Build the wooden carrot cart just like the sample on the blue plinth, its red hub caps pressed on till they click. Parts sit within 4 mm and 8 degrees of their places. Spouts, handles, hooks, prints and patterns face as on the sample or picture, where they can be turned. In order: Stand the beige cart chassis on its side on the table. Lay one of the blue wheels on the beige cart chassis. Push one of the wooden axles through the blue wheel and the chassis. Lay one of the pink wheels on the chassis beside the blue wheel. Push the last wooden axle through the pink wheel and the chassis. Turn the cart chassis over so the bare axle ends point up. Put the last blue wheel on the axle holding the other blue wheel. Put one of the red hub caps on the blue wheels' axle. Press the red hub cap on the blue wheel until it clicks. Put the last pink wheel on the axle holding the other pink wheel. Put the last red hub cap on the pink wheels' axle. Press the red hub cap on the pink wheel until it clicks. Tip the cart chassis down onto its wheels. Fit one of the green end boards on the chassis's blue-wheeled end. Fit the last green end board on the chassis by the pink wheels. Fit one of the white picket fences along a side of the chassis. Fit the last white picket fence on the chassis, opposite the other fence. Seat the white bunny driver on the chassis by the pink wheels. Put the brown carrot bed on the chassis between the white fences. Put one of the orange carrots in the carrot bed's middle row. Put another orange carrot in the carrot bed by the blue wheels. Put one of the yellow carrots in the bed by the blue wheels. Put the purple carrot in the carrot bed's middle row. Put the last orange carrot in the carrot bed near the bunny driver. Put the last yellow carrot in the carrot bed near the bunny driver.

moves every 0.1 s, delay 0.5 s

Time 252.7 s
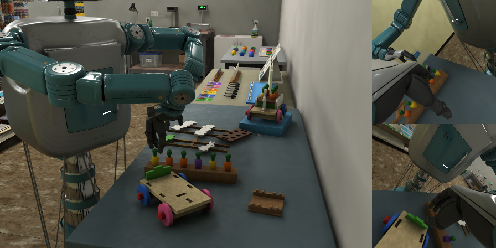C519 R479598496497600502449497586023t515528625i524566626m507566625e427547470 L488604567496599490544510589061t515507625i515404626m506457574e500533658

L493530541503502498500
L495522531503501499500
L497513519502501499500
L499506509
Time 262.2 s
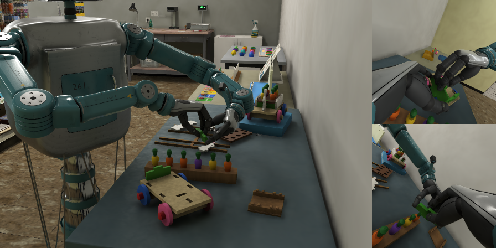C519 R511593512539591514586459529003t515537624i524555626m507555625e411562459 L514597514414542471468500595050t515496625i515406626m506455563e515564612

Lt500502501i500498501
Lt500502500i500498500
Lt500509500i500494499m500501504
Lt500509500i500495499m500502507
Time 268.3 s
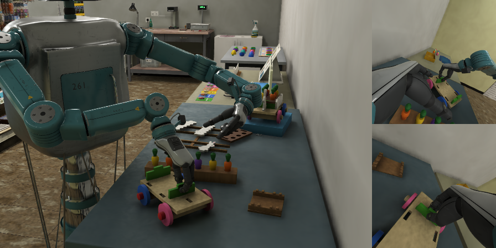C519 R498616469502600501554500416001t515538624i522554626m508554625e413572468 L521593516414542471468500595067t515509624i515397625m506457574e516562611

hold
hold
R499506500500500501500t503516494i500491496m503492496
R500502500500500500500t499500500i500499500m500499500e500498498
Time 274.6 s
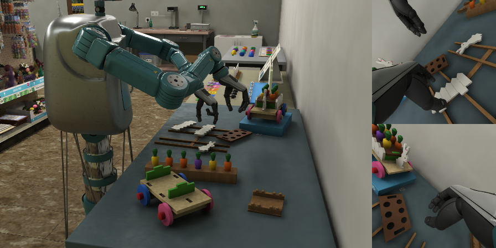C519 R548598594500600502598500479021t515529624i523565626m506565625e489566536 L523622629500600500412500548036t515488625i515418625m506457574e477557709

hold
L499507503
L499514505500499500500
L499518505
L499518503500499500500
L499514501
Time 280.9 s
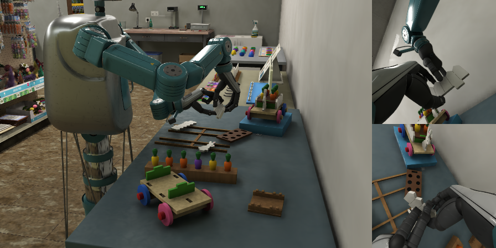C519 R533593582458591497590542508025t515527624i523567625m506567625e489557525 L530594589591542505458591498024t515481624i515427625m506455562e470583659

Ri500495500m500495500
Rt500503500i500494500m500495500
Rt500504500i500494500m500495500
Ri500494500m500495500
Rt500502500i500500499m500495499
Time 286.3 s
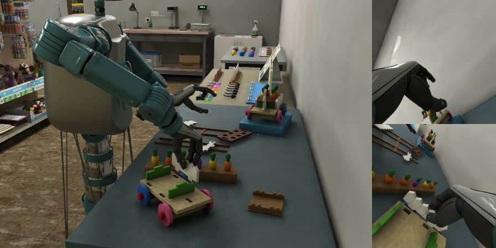C519 R500609487501600500583500555003t515536624i524554626m506554625e422523478 L522591589591542505458591498036t515489624i515419625m506457574e465589660

hold
hold
hold
R499501500501499499500
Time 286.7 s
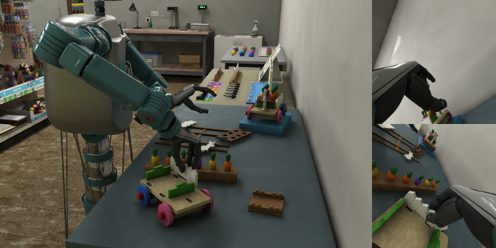C519 R500610487501600500583500556003t515536624i524554626m507554625e422524478 L522591589591542505458591498036t515489624i515419625m506457574e465589660

R498502499501498498500
R498504499501498498500
R498506499501498498500
R499505500
R500503500
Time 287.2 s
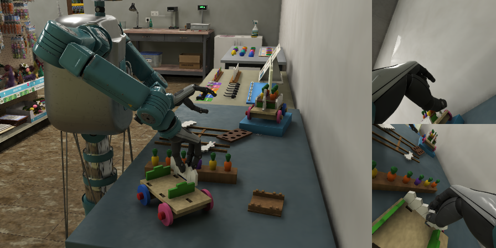C519 R500610487501600501583499556003t515536624i524554626m507554625e422524478 L522591589591542505458591498036t515489624i515419625m506457574e465589660

R500502500
hold
hold
hold
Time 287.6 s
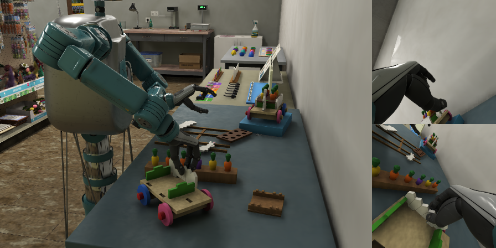C519 R499612487504600502581496558003t515536624i524554626m507554625e422525478 L522591589591542505458591498036t515489624i515419625m506457574e465589660

hold
hold
hold
Rt503521492i498488495m499490494
Rt505531485i496483492m498485491
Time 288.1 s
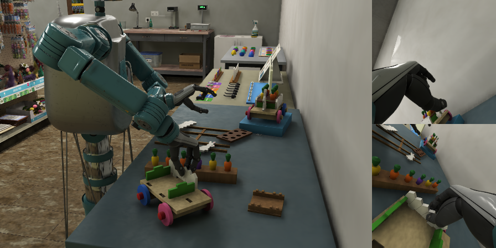C519 R500612487504600502581496558003t515536624i524554626m507554625e422525478 L522591589591542505458591498036t515489624i515419625m506457574e465589660

R500502500t505532485
R500504500i496483492
R500506501499500499500
R500508501
R500508500
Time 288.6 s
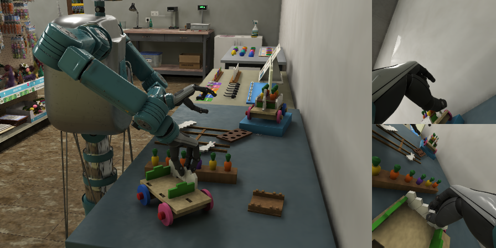C519 R499613487504600502581496558002t515536624i524553626m508553625e422525478 L522591589591542505458591498036t515489624i515419625m506457574e465589660

R500509500
R500509500499500500500
R499510500
hold
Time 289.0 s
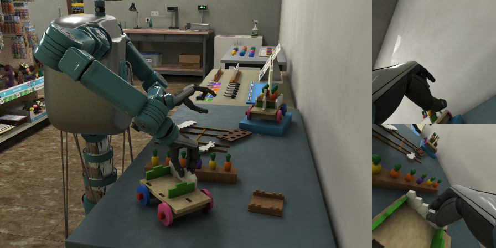C519 R500614487505600501581496558001t516536624i521553625m509553625e422526478 L522591589591542505458591498036t515489624i515419625m506457574e465589660

hold
L501500499
hold
hold
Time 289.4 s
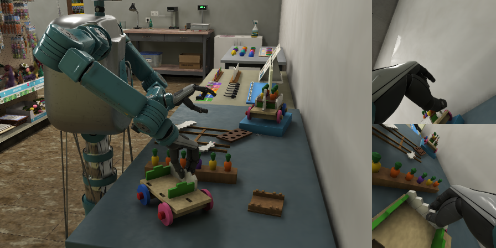C519 R500615487505600500581496558001t516536624i521553625m509553624e423526478 L522590589591542505458591498036t515489624i515419625m506457574e465589660

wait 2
R500505500t501517494i500491496m498493496
R500501501500500500500t500499500i500499500m500499500
R500500501i499501500m500501500
R500499501t500499500i499502500m500501500 L500501501500500501500t500502500i500497500
R500492500t500499500i499502500m500502500 L496504508502503505500t500504500i500495500e496506514
R500483500t500498500i499503500m501503500 L491509516504506510500e491511528
R500476500500500500500t500492500i500510501m501510500 L486514526506510516500
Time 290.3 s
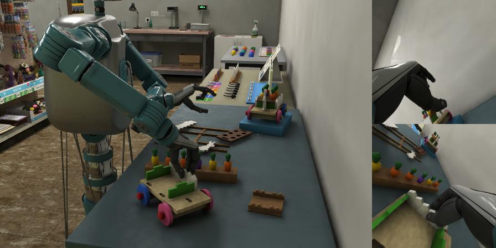C519 R500615487505600500581496558002t516536624i521553625m509553624e423526478 L522590589591542505458591498036t515489624i515419625m506457574e465589660

R500476500t500493500i502510500m500510500 L483518532507512520500
R500485500t500497500 L482519534507513521500
Rt500501500m498503500 L482520534507513521500e498494552
Ri501501500 L482520534508513522500e499489551
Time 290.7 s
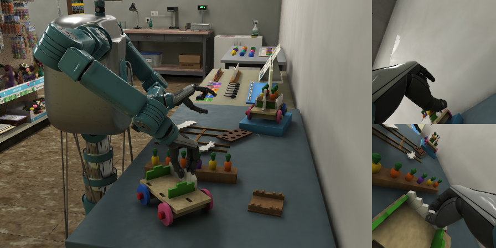C519 R500613487505600500581496558007t516533624i521555625m509555625e422525478 L522591590589545504455589500039t515490624i515416626m506457574e464590662

Ri501500500 L482520534508513522500e499484549
Ri501500500 L482520533507513522500
L482520533507513522500
L482521533508513522500
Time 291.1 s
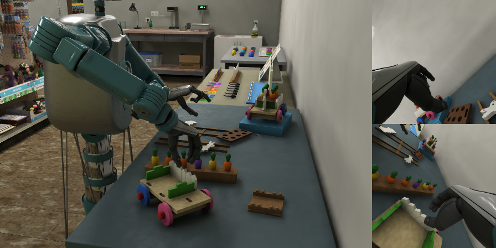C519 R499605487505600500581496558023t515527624i522565625m509565625e419521478 L513600604572570494432571519042t515492624i515414625m506457574e461592687

L482521533508514522500
L483522533508514523500e499468535
L484521531507512522500e500469529
L488516523505509516500
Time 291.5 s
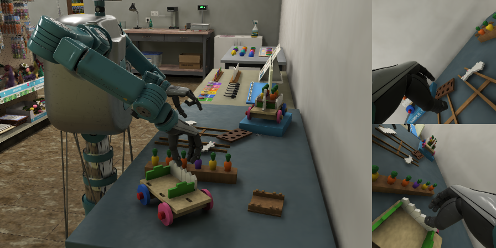C519 R499605487505600500581496558022t515528624i523565625m507566625e419521478 L504609618545589491420544540042t515492624i515414625m506457574e459584707

L492510514504506510500
L496504506502503505500
R500500500
hold
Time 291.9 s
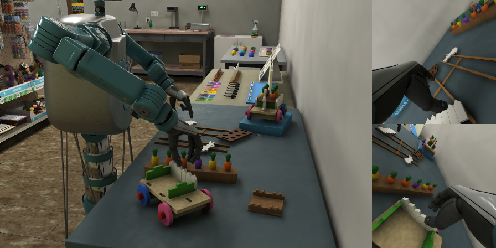C519 R499605487505600500581496558022t515528624i524565625m507566625e419521478 L495618632513599496421513559042t515492624i515414625m506457574e458572722

hold
hold
hold
hold
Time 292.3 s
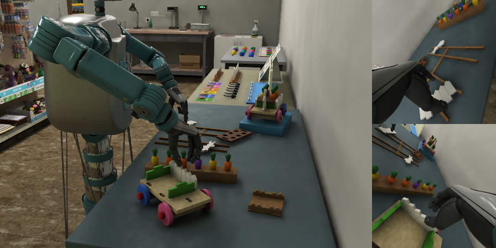C519 R500605487505600500581496558022t515528624i524565625m507566625e419521478 L492622637500600500425500566042t515492624i515414625m506457574e458568725

L500507500
L500515500
L499519500
L500518500
L500513500
L500507500
L500503500
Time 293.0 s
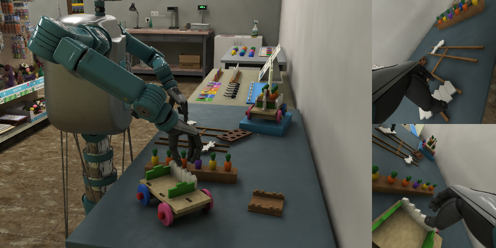C519 R500605487505600500581496558022t515528624i524565625m507566625e419521478 L492623637500600500424500565042t515492624i515414625m506457574e458569725

L500501500
hold
Lt500497500i500502500
Lt500494500i500504500
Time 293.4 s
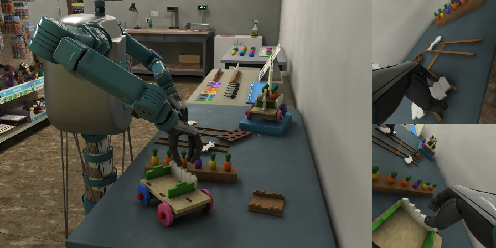C519 R500605487505600500581496558022t515528624i524565625m507566625e419521478 L492630637500600500424500565042t515492624i515414625m506457574e456572724

Li500504500
Lt500496500i500505500
Lt500497500i500505500
Lt500497500i500505500
Lt500501500i500501500
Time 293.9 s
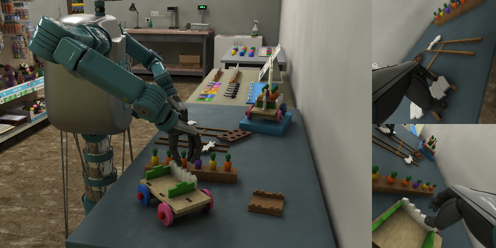C519 R500605487505600500581496558022t515528624i524565625m507566625e419521478 L492631637500600500424500565040t515491624i515415625m506457574e456572724

Lt501496500i501504500
Lt501491499i501509499m500500497
Lt501488499i501512499
Lm500500497
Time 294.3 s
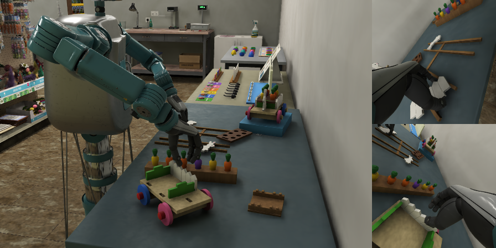C519 R500605487505600500581496558022t515528624i524565625m507566625e419521478 L492631637500600500424500565032t515486624i515421626m506457574e456572724

Lt501487498i501513498m500500497
Lm500500497
Lm500500497
Lm500500497
hold
R505497504501501502500t500499500i500502500m499501501 L500496500m500500497
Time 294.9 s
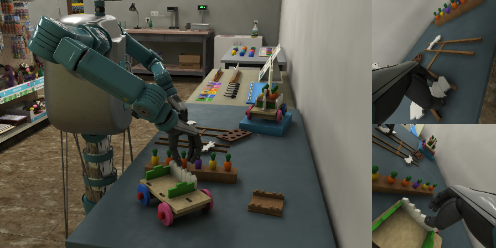C519 R500605487505600500581496558022t515528624i524565625m507566625e419521478 L492631637500600500424500565030t515485624i515422626m506457570e456572724

R513493510502503504500 L500490499
R522488518504505507500i500501500 L504483493499498498500
R530483526506507509500 L510477483497496495500m500499499
R536481531507509511500 L515475473495495491500
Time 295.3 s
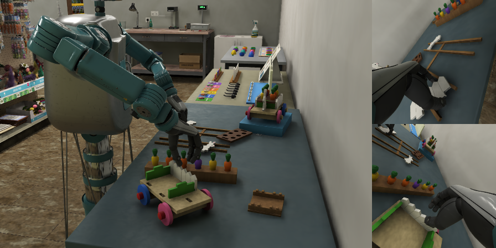C519 R500605487505600500581496558022t515528624i524565625m507566625e419521478 L492631637500600500424500565030t515485624i515423625m506457566e456572724

R537481532507510511500 L519477465493493488500e514513474
R535484534507511512500 L521479461493492487500
R533488537508513514500 L522480460493492486500
R530493541509514515500 L522480460492492486500
